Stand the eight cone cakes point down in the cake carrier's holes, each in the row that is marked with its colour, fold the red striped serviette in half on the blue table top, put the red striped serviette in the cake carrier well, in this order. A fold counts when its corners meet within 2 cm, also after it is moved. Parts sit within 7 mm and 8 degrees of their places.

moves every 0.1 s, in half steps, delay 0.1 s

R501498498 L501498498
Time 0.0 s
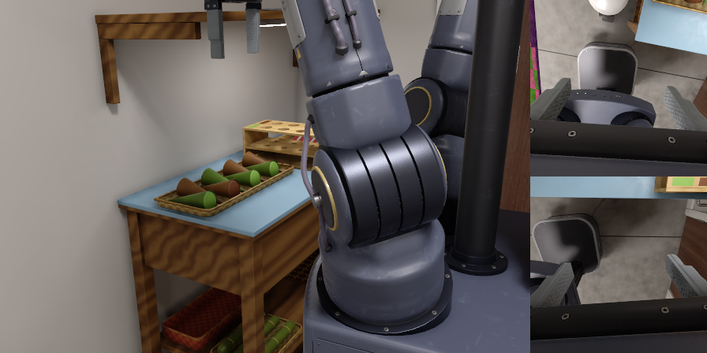C518 R547526540500600500544500590110e594462478 L488518468500600500544500590110e507464392

R501500498 L501502498
R501508498e500510500 L501510498e500510500
R501518496e500522500 L501520496e500522498
R501528496e500532500 L501528496e500532498
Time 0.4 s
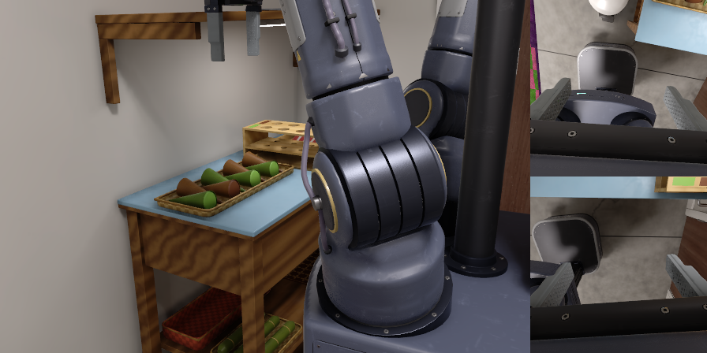C518 R547528540500600500544500590110e594463478 L488519468500600500544500590110e507464392

R501536498e500538500 L501536496e500538500
R501546498e500542500 L501546498e500542500
R501550498e500542500 L501550498e500542500
R501546498e500542500 L501546498e500540500
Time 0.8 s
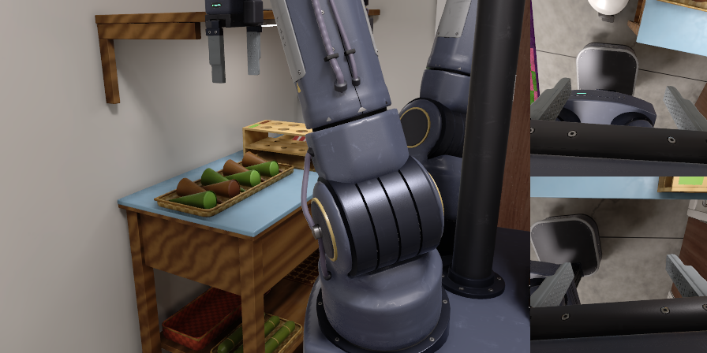C518 R547537540500600500544500590110e594471478 L488528468500600500544500590110e507472392

R501542498e500542500 L501542498e500542500
R499540496e500542500 L501540498e500542500
R499540496e500540500 L501540498e500540500
R501538498e500542500 L501538496e500540500
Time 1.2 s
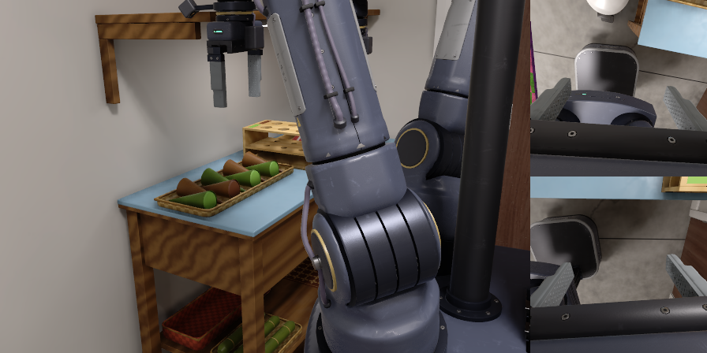C518 R547547540500600500544500590110e594480478 L488538468500600500544500590110e507481392

R501534498e500542500 L501536496e500540500
R501538498e500542500 L501538498e500540500
R501540498e500542500 L501540498e500542500
R501540498e500542500 L501540498e500542500
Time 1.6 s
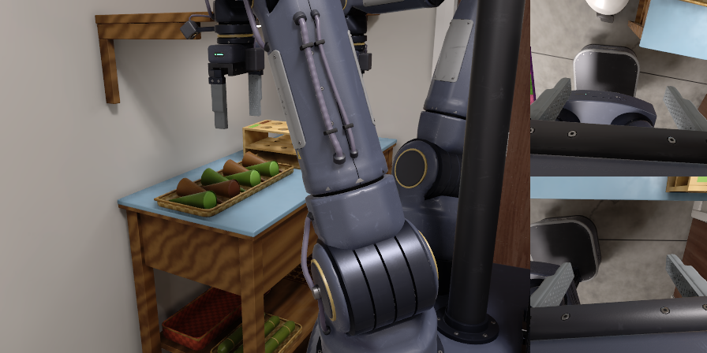C518 R547555540500600500544500590110e594489478 L488547468500600500544500590110e507490392

R501540498e500542500 L500540498e500542500
R501542496e500542500 L500542498e500542500
R500536498e500540500 L501538498e500540500
R500534498e500540500 L501536498e500540500
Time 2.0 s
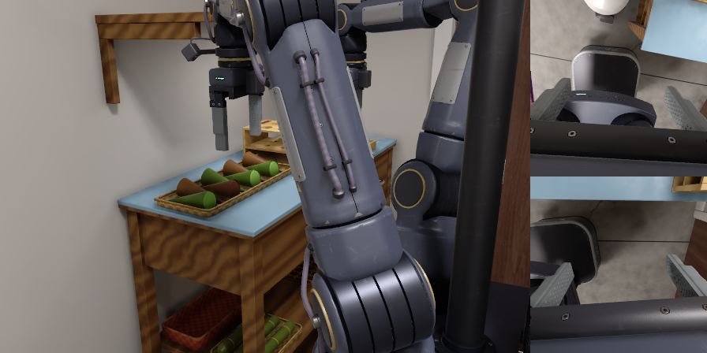C518 R547564540500600500544500590110e594498478 L488555468500600500544500590110e507499392

R501538498e500540500 L501538498e500540498
R501540496e500540498 L501538498e500540500
R501538498e500540498 L501538496e502540500
R501540498e500542500 L501540496e500542500
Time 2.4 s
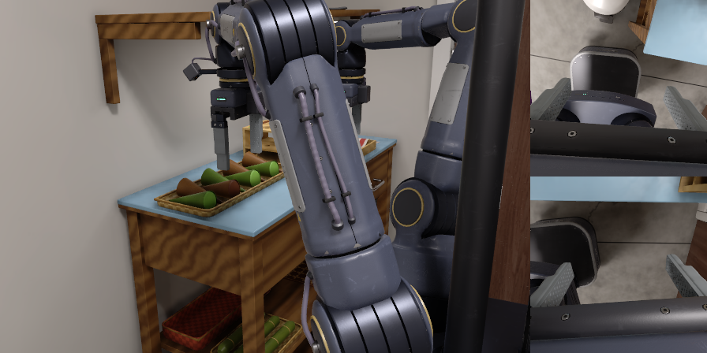C518 R547573540500600500544500590110e594507478 L488564468500600500544500590110e507508392

R501538498e502542500 L501540498e500542500
R501534498e502542500 L500534498e500540500
R501528498e500542500 L501528498e500542500
R500518498e500532500 L501520498e500532500
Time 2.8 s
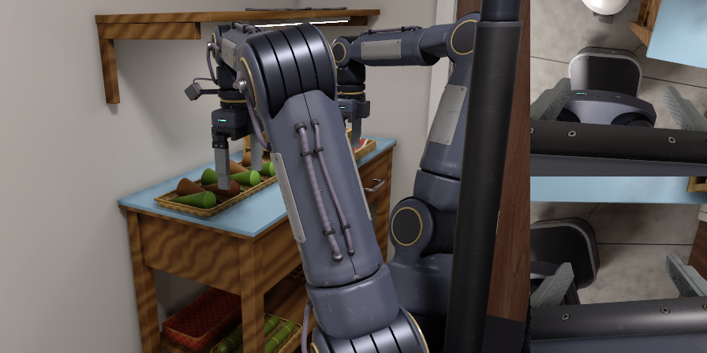C518 R547581540500600500544500590110e594516478 L488573468500600500544500590110e507517392

R500508498
hold
R501500498
hold
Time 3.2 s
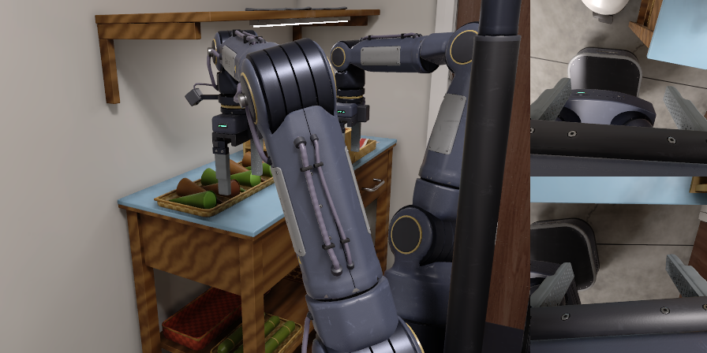C518 R547583540500600500544500590110e594520478 L488574468500600500544500590110e507521392

hold
L493498479502502500500
L481496457
L465490424503506497500
L452486401505508497500
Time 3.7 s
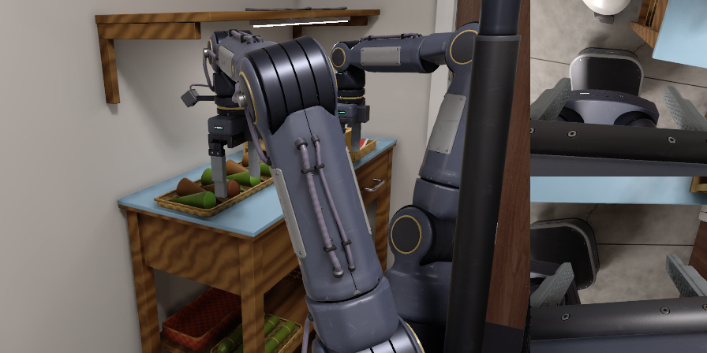C518 R547583540500600500544500590110e594520478 L486574464500600500545499589110e507520388

L447484386507508496500
L445484380505508497500
L447486377505506497500
L446484375506506499500
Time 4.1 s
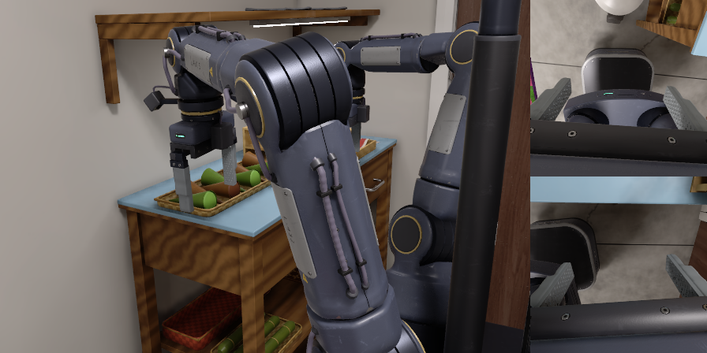C518 R547583540500600500544500590110e594520478 L475571441503600505550494586110e508519368

L448484373504506499500
L450484374504506501500
L452486374505504503500
L453486371505504503500
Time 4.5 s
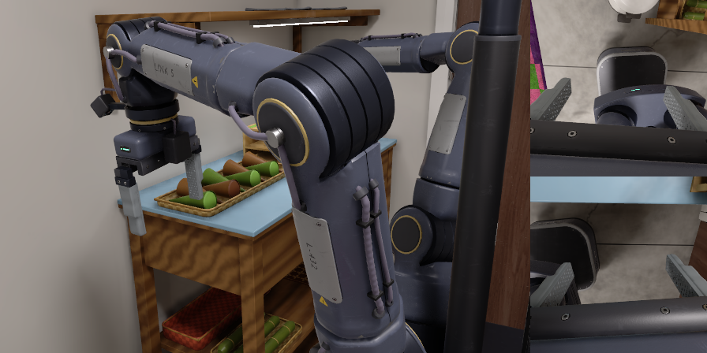C518 R547583540500600500544500590110e594520478 L464568415505599509554490584110e514520352

L456484373503504505500
L460484374504502507500
L462486373504500509500
L464486373505500511500
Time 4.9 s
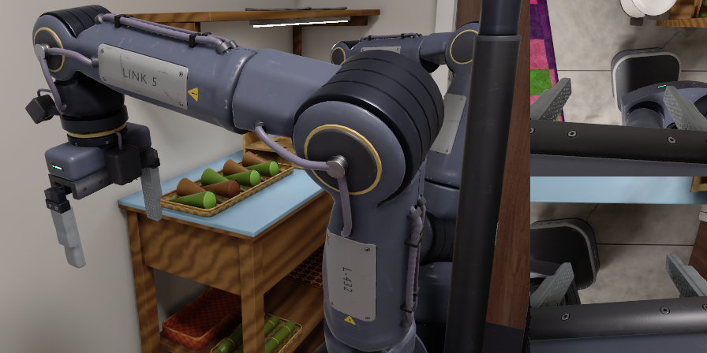C518 R547583540500600500544500590110e594520478 L455565390502599513556488582110e521522343

L468486372503502514500
L470486371504500516500
L473486367505498519500e521508484
L478486370506498523500
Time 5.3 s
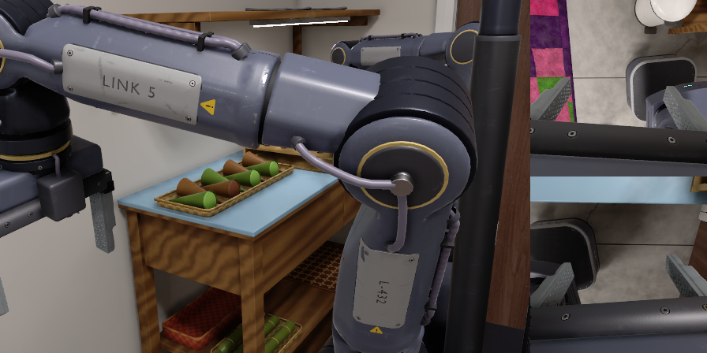C518 R547583540500600500544500590110e594520478 L447562359492598518557490581110e527523340

L485486374504500526500
L489488381504498526500
L494490411503498522500
L496494443502498516500
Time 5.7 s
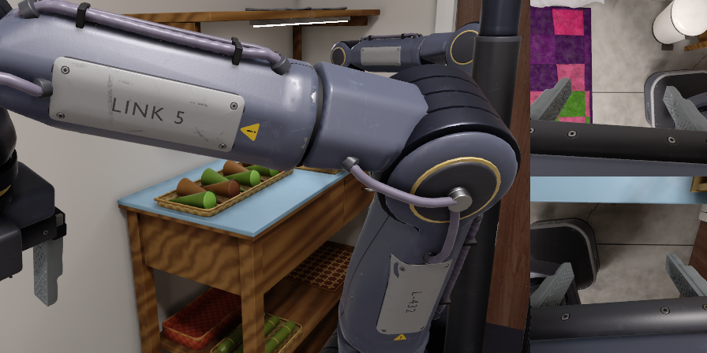C518 R547583540500600500544500590110e594520478 L443559331475594522558496581110e531524338

L499496469
L498498492499500502500
hold
hold
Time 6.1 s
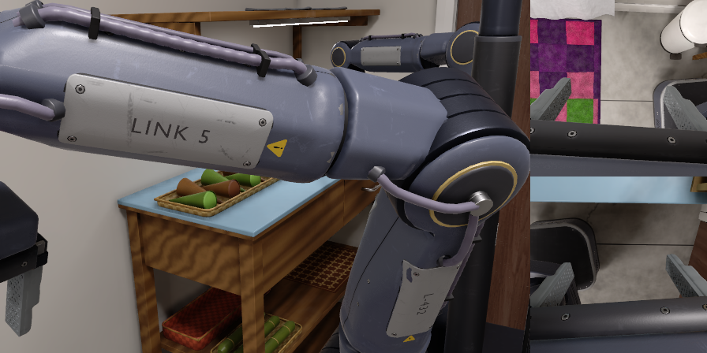C518 R547583540500600500544500590110e594520478 L443559323468592523557500582110e532525337

hold
R500500500
R496500499500498502500
R489498499
R483498498499496504500
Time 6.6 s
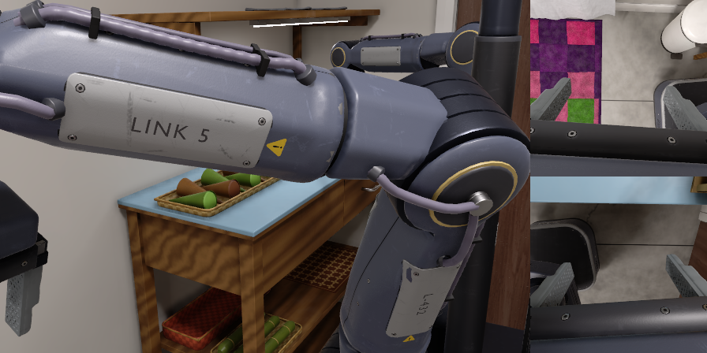C518 R547583540500600500543500590110e594520478 L443559323468592522557500582110e532525337

R476498496498494507500
R470498495498492507500e503502514
R466498494498490509500e504504517
R459496492499490511500e502504516
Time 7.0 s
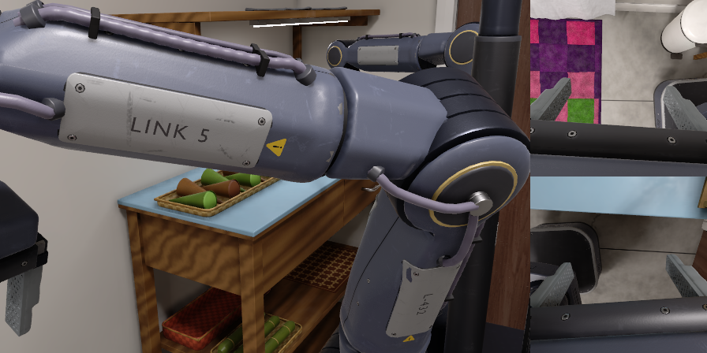C518 R542583539496600499539503592110e594520480 L443559323468592522557500582110e532525337

R453494487499490511500e500504516
R449492484499488511500e497504519 L502498500
R444492481497486511500e493502520
R441490478497484511500e490502519
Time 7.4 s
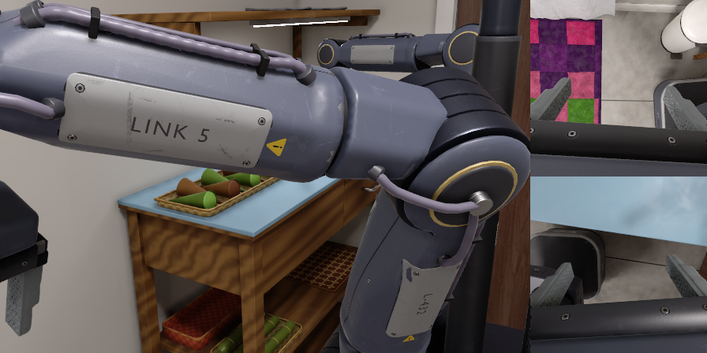C518 R533582537489599497533506594110e594521484 L443559323468592522557500582110e532525337

R435490473497484513500e490502519
R432488468497482513500e488502517
R431484462497482513500e485502516
R431482455497482513500
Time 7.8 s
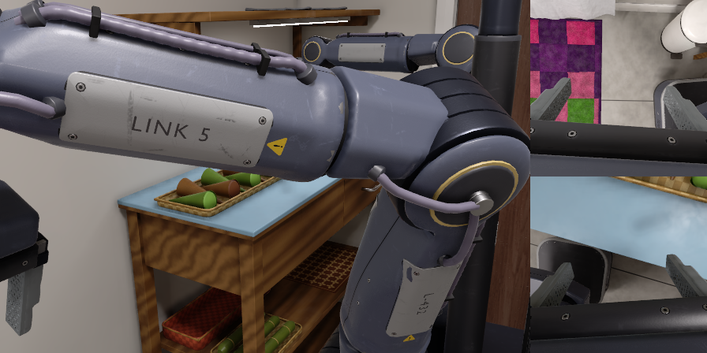C518 R519580532481598493520511597110e591521488 L443559323468592522557500582110e532525337

R429478448497480513500
R431478445499480513500
R431476439499480513500
R434474432497480513500
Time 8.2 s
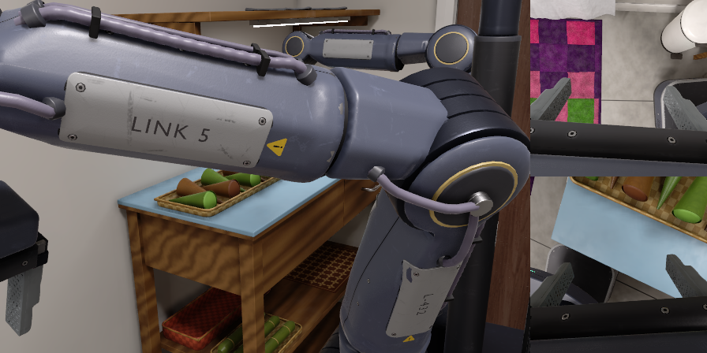C518 R502575520473595488503513599110e587521490 L443559323468592522557500582110e532525337

R438470427497480513500e477496498
R444470423499480513500e477494489
R440464410500478515500e476492485
R442460399501476514500e477492481
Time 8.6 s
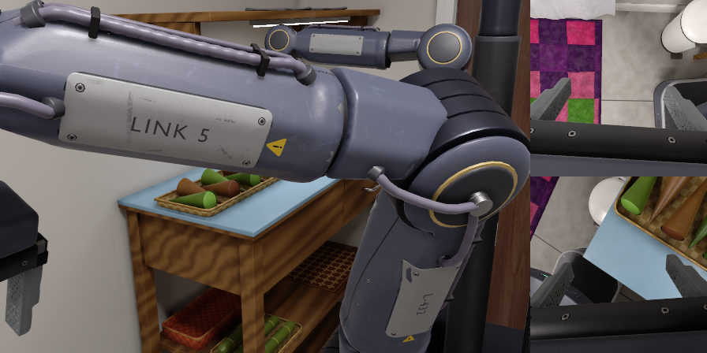C518 R489570506467593482489515598110e582521491 L443559323468592522557500582110e532525337

R453462404501478514500e481492482
R466464412501482512500e487494481
R471464410501482512500e488494478
R476466413501482512500e492494475
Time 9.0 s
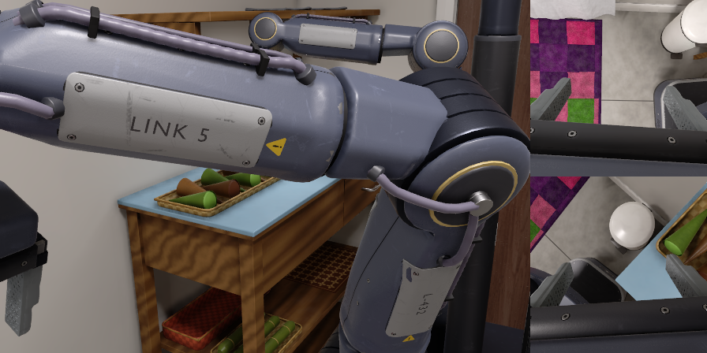C518 R479563488462590478473512596110e578519486 L443559323468592522557500582110e532525337

R483466416501482512500e494494477
R488466419501484512500e499494478
R493466421500486510500e500496477
R498468426500486510500e502496477
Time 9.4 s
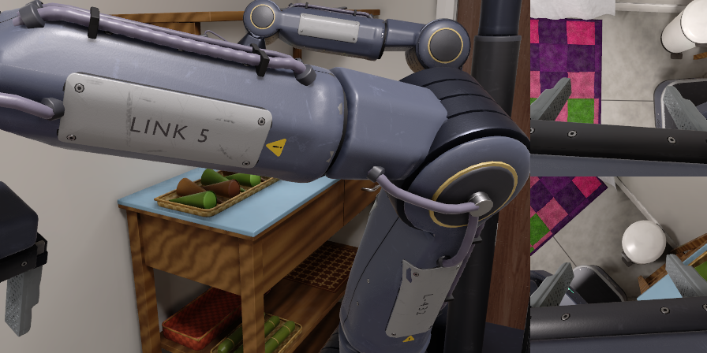C518 R474555467457586474459507591110e576518481 L443559323468592522557500582110e532525337

R502472434500488510500e505498478
R503474439500488510500e505498480
R505478447500490508500e504498483
R507480453500492506500e505498486
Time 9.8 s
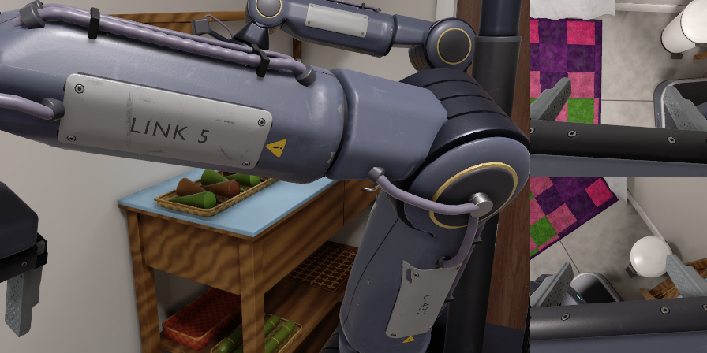C518 R474549452454583470450503587110e577517476 L443559323468592522557500582110e532525337

R507482461500492506500e503498489
R507484469501494506500e504498491
R507488478501496504500e502500493
R505492486e501500496
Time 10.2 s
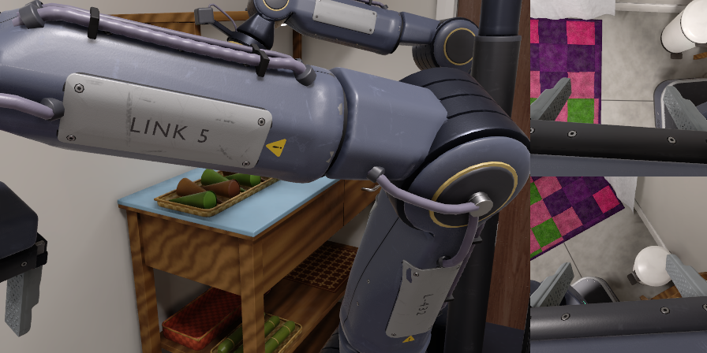C518 R475545443452581468445501584110e578517474 L443559323468592522557500582110e532525337

R503498495498498500500e501500498
hold
R502500500
R502498500
